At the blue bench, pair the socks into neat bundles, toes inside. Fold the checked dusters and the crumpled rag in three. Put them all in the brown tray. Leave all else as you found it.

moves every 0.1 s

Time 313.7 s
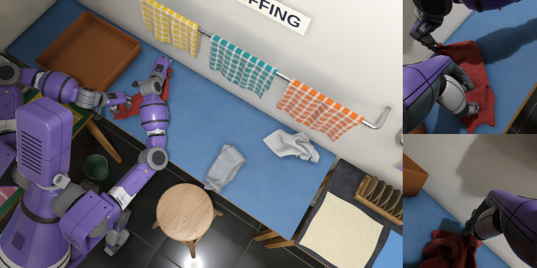C569 R459825456512588546522453585000t511553620i520541621m504560627r487555623e455809340 L414833405500600500415500447030t515473624i521430625m504426625r488432622e320773411

Rt504462504i501535504m500511499r500520500
Rt505458505i501537504m500510499r501511499
Rt505473502i499522501m500505499
Rt501496500i500504500
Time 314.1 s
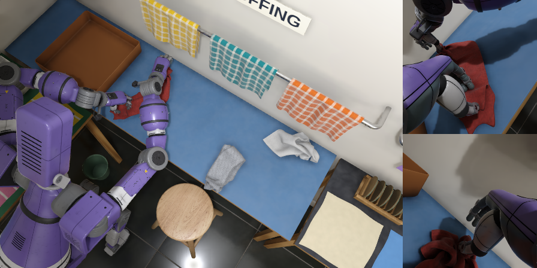C569 R459825456512588546522453585047t515514624i521578624m504573625r487574622e455809340 L414833405500600500415500447030t515473624i521430625m504426625r488433622e320773411

Rt500504501i500497501
Rt499506501
hold
hold
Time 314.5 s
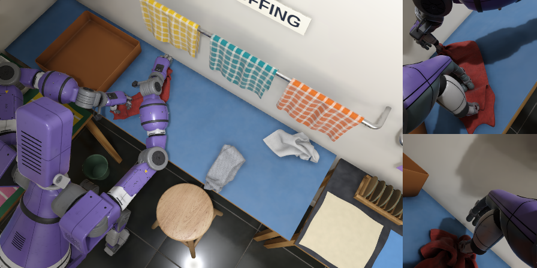C569 R459825456512588546522453585041t515519625i521575625m504574625r487575622e455809340 L414833405500600500415500447030t515473624i521430625m504426625r488433622e320773411

Ri500499500
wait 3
R500492500 L500499500
R500484499 L500497500
R500475498e506487500 L499494500
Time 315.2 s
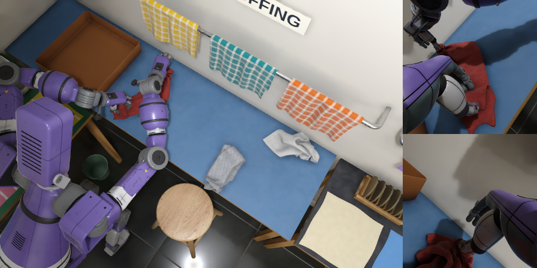C569 R458822456512588546522453585041t515519625i521574625m504574625r487575622e455808340 L414832405500600500415500447030t515473624i521430625m504426625r488433622e320773411

R501472496e508485500 L499493500
R502476495500499500500 L500494500t500508500i500495500m500499501r500491500
R501483494499497501500 L500495500m500498501
R503490492498496501500 L500496500t500507500
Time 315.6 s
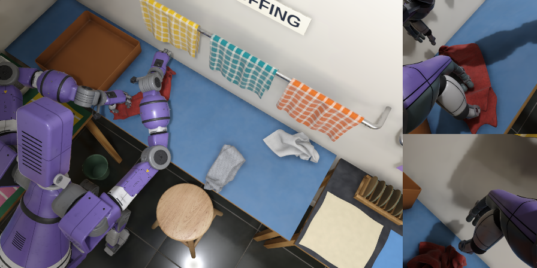C569 R459812454511589545520454586041t515519625i521574625m504574625r487575622e458803340 L414829405500600500415500447040t515480624i521425626m504425626r488425622e320772411

R504492491497495500500 L500497500
R505493488497495500500 L500498500
R506494486497494500500 L500498500
R508495483497494501500 L500498500
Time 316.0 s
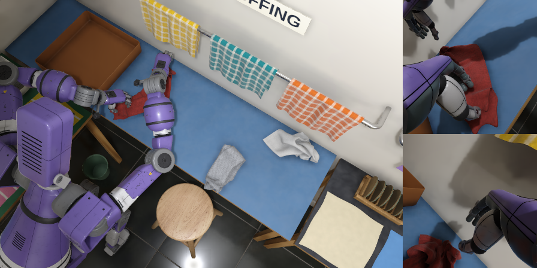C569 R461810448507590542513457589041t515519625i521574625m504574625r487575622e462802337 L414828405500600500415500447042t515481624i521425626m504425626r488424622e320772411

R509495481497494501500 L500498500
R509496479497495500500 L499498500
R510496477497495500500 L499498500
R512496474497494501500 L499498500
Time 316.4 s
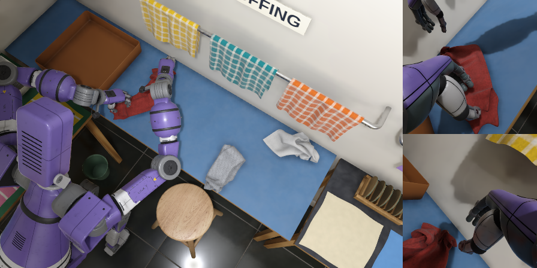C569 R464808441505592540508460591041t515519625i521574625m504574625r487575622e468802331 L414828405500600500415500447042t515481624i521425626m504425626r488424622e319771410

R514497472497494501500 L500498499
R514498470497494501500 L500498499
R514498468497494500500e517499475
R515498466497494500500e517498473 L499499500
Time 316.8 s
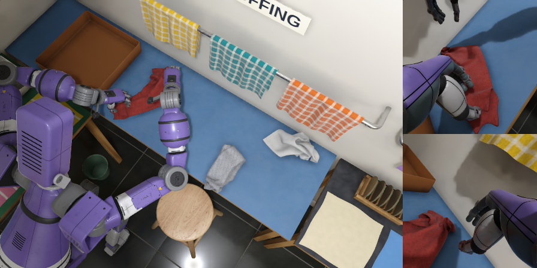C569 R470807426501593536499464593041t515519625i521574625m504574625r487575622e475803321 L414827405500600500415500447042t515481624i521425626m504425626r488424622e319771410

R517498465497495501500e516499472
R517500465497495501500 L499500499
R515500467497495501500
R512500473497496500500
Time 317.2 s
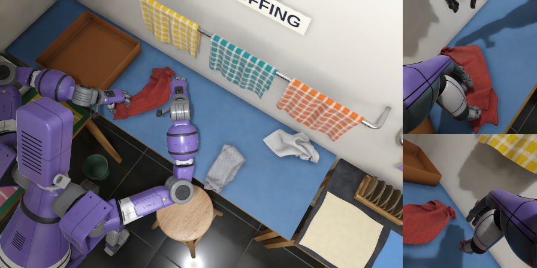C569 R477807412497595533493467594041t515519625i521574625m504574625r487575622e481803309 L413827405500600500415500447042t515481624i521425626m504425626r488424622e319771410

R510499480498497500500 L499500500
R506500489
hold
hold
hold
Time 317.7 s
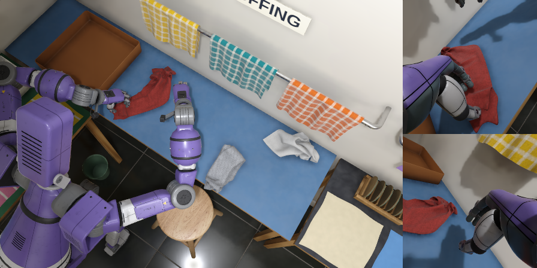C569 R479807408497595531491469594041t515519625i521574625m504574625r487575622e483803305 L413827405500600500415500447042t515481624i521425626m504425626r488424622e319771410

R497500508500502500500t500495500i500505500m500505500r500505500
R494501517500504500500
R490501526499507500500t500496500
R488501531500509500500
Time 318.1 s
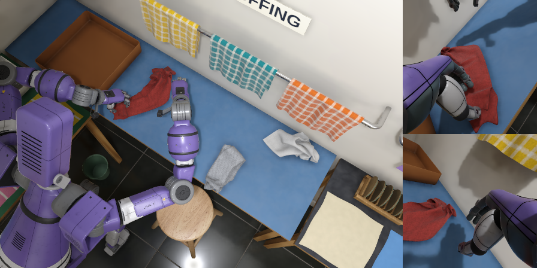C569 R477807414498595531496469595049t515515625i521579625m504579625r487579622e481802310 L413827405500600500415500447042t515481624i521425626m504425626r488424622e319771410

R487502533500510500500
R488504532500510500500 L500500501
R489504530500510500500
R489505528500510499500 L501501500
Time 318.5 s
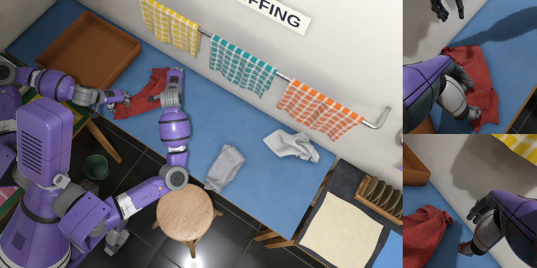C569 R472808427502595530509470595050t515514625i521579625m504579625r487579622e475801322 L413827405500600500415500447042t515481624i521425626m504425626r488424622e319771410

R490506526500509499500
R491506525501509500500 L500501500
R492508523501510500500
R491508522500510500500 L500501501
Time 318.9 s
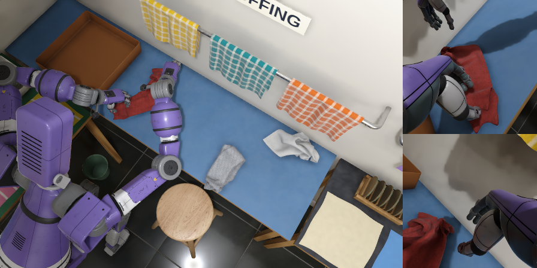C569 R468811437506595530522470593050t515514625i521579625m504579625r487579622e468800331 L413827405500600500415500447042t515481624i521425626m504425626r488424622e319771410

R492509520500510499500e485495517 L500502500
R493509518500509499500 L500502500
R494510515500509500500
R494512514500508500500 L500501500
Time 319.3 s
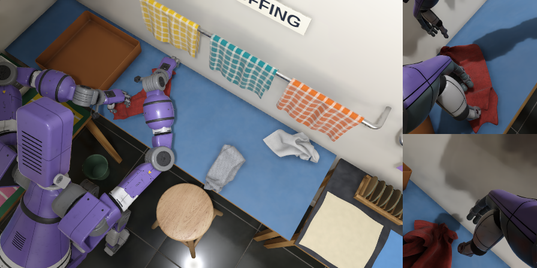C569 R466815445510595528534470589050t515514625i521579625m504579625r487579622e461798338 L413828405500600500415500447042t515481624i521425626m504425626r488424622e319772410

R495517513501506499500 L500503500
R496521511501504499500 L500505500
R497524509500503500500 L500506500
R497524508500503500500 L500506500
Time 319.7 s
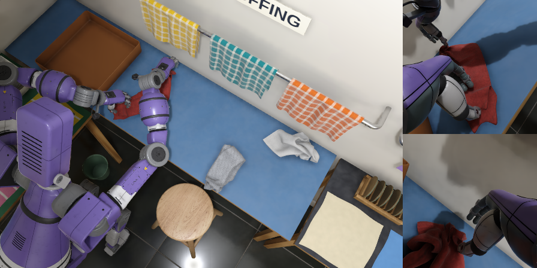C569 R464823450512595528540470587050t515514625i521579625m504579625r487579622e456801342 L413830405500600500415500447042t515481624i521425626m504425626r488424622e319773411

R498521505500503500500 L500505500
R498516503 L500504500
R500508501
R500503501
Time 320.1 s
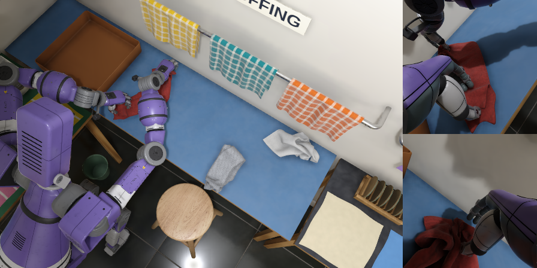C569 R463829451513595527542470585050t515514625i521579625m504579625r487579622e454804343 L413831405500600500415500447042t515481624i521425626m504425626r488424622e319773411

hold
hold
hold
L500501500
L500503500
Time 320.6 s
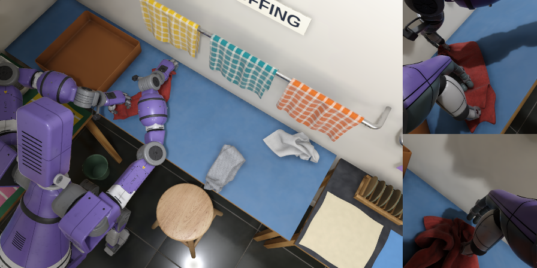C569 R463830452513595527542470585050t515514625i521579625m504579625r487579622e453804343 L413831405500600500415500447042t515481624i521425626m504425626r488424622e319774411

L500503500
L500503500
L500503500
L500504500
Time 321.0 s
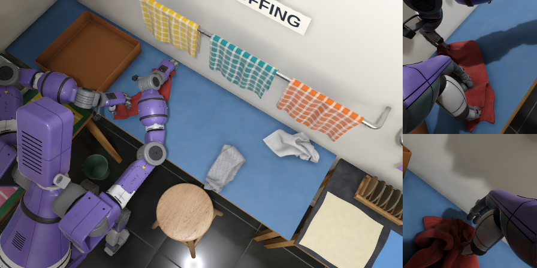C569 R463829451513595527542470585050t515514625i521579625m504579625r487579622e454804343 L413833405500600500415500447042t515481624i521425625m504425626r488424622e319774411

L500503500
L500503500
L500503500
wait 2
L500503500t500494500i500505500m500505500r500505500
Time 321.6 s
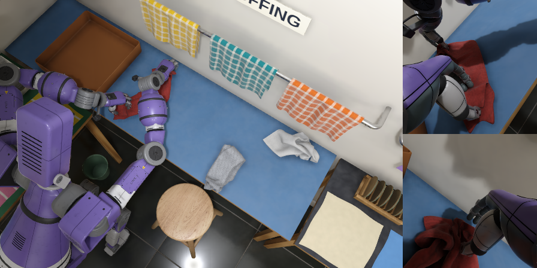C569 R463829451513595527542470585050t515514625i521579625m504579625r487579622e454804343 L413833405501600501415501447041t515481624i521425625m504425625r488424622e319775411

L501503501
L502503501i500505500m500505500r500505500
L502503501t500496500i500505500m500505500r500505500
L502503501t500496500i500505500m500505500r500505500
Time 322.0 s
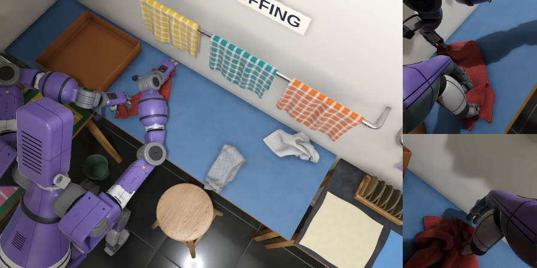C569 R463829451513595527542470585050t515514625i521579625m504579625r487579622e454804343 L414833406501600501415501447029t515475624i521431625m504431625r488431622e320775411

L502503501t500496500i500505500m500505500r500505500
L502503501t500496500i500505500m500505500r500505500
L502503501t500495500i500505500m500505500r500505500
L502504501i500505500m500505500r500505500
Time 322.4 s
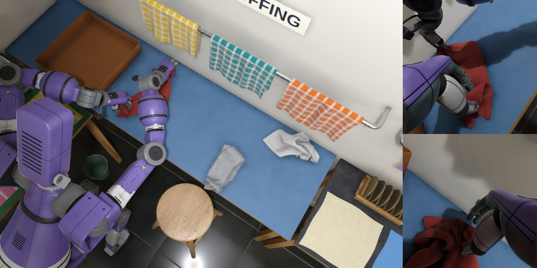C569 R463829451513595527542470585050t515514625i521579625m504579625r487579622e454804343 L415833406501600501415501447018t515470625i521437626m504437625r488437622e321775411

L502504502t500495500i500506500m500505500r500506500
L502503502t500495500i500505500m500504500r500506500
L502503501t500495500i500506500m500504500r500506500
L502504501t500495500i500506500m500504501r500506500
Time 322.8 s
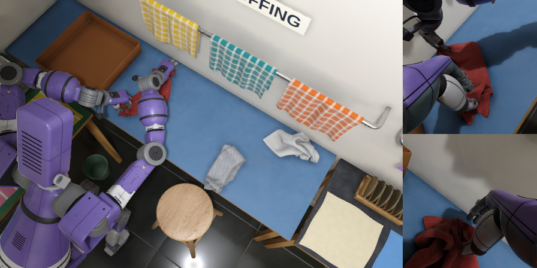C569 R463829451513595527542470585050t515514625i521579625m504579625r487579622e454804343 L417833407501600501415501447008t515465625i521443626m504442625r488444622e322775411

L502504501t500494500i500506500m500504501r500506500
L502504501t500494499i500507499m500505500r500506500
L502504501t500493499i500507499m500506500r500506499
L502504501t500495499i500507499m500506500
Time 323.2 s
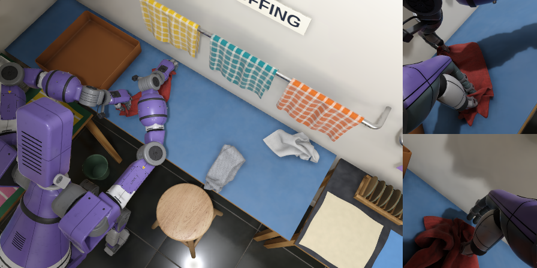C569 R463829451513595527542470585050t515514625i521579625m504579625r487579622e453804343 L418833408501600501415501447002t515465626i521448626m503448626r488452622e323775412

Lt500495499i500502499m500506500
L500503500t501487497i499507498m501503499r500501500
Lt503472489i498515494m501506496
Lt505460481i498523490m501509494
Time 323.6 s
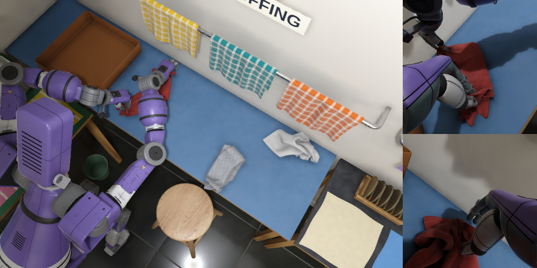C569 R463829451513595527542470585050t515514625i521579625m504579625r487579622e454804343 L418833408500600501415501447000t515464626i521448626m504450626r488453621e323775412

Lt506457477i498525487m501511493
hold
Rt500506500i500496500m500496500r500495500
Rt500507500i500495500m500495500
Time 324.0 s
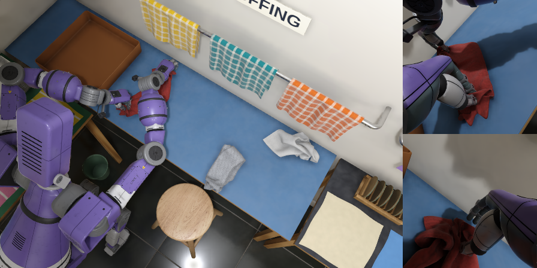C569 R463829451513595527542470585045t515517625i521577625m504577625r487577622e453804343 L418833408501600501415501447000t515461625i521447626m502451625r488453621e323775412

Ri500495500m500495500r500495500
Rt500505500i500495500m500495500r500495500
Rt500505500i500495500m500495500r500495500
Ri500495500m500495500r500495500
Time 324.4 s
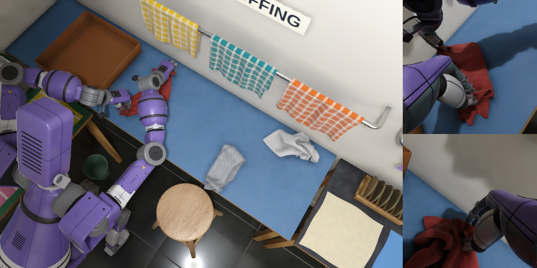C569 R463829451513595527542470585034t515523625i521571625m504572625r487572622e454804343 L418833408501600501415501447000t515461625i521447626m502451625r488453621e323775412

Rt500505500i500495500m500495500r500495500
Rt500505500i500495500m500495500r500495500
Rt500505500i500495500m500495500r500495500
Rt500505500i500495500m500495500r500495500
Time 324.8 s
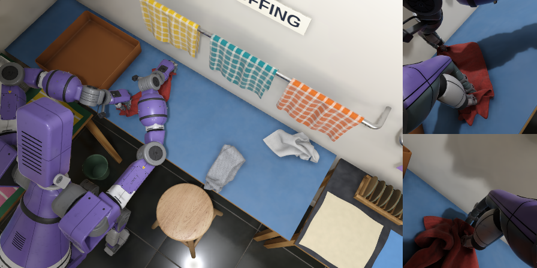C569 R463829451513595527542470585021t515529625i521565625m504565625r487565622e454804343 L418833408501600501415501447000t515461625i521447626m502451625r488453621e323775412

Rt500505500i500495500m500495500r500495500
Rt500506500i500495500m500495500r500495500
Rt500506500i500495500m500495500r500495500
Rt500506500i500495500m500495500r500495500
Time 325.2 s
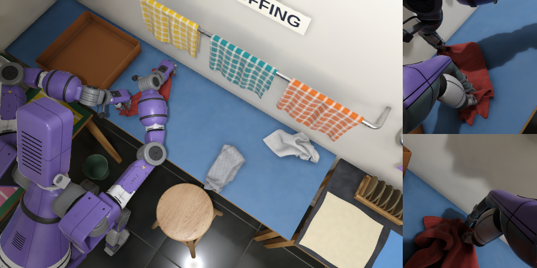C569 R463829451513595527542470585008t515535625i521559626m504559625r487559622e454804343 L418833408501600501415501447000t515461625i521447626m502451625r488453621e323775412

Rt500506500i500495500m500495500r500495500
Rt500506500i500494500m500495500r500494500
Rt500507500i500494500m500494500r500494500
Rt500508499i500493499m500494499r500494500
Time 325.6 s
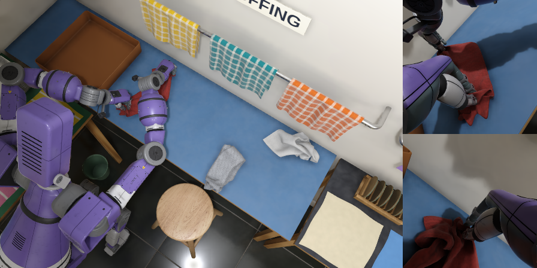C569 R463829451513595527542470585001t515539626i521555627m504554627r487552622e454804343 L418833408501600501415501447000t515461625i521447626m502451625r488453621e323775412

Rt500509499i500492498m500493499r500494500
Rt500509497i499493498m500496498
Rt502526491i498484494m501490496
Rt504540482i497477490m502486493
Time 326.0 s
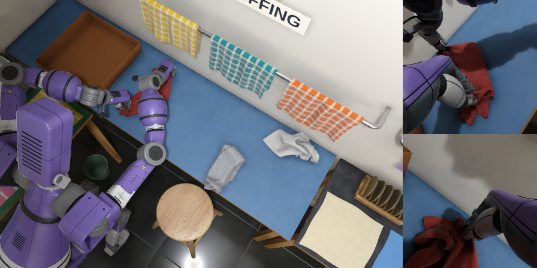C569 R463829451513595527542470585000t515539626i521552626m504553627r487547622e454804343 L418833408501600501415501447000t515461625i521447626m502451625r488453621e323775412

Rt506546476i497474487m502484492
hold
hold
hold
